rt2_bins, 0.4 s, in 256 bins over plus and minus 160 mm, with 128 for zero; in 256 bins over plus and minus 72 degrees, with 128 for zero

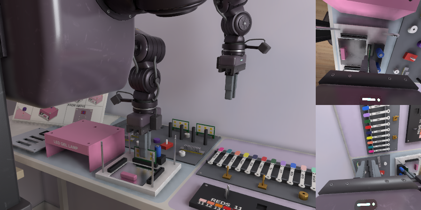R 555 -159 189, 0 0 -100, -100 0 0, 18. L 323 -5 46, 0 0 -100, 99 11 0, 3. Base. Camera -236 -415 375, 81 53 -27, 55 -83 1

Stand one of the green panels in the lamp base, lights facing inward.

0 128 128 128 128 128 128 213 127 128 128 128 128 128 213 128 128 128
